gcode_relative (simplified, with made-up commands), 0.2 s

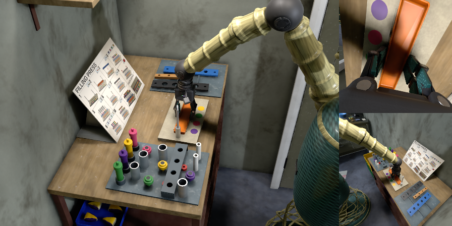R 682 -225 42, 0 0 -100, 100 0 0, 57. Camera 405 997 1140, 21 -72 -66, -97 -25 -3

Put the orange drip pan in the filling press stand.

G91 G1 X-0.5 Y0.5 Z27.0
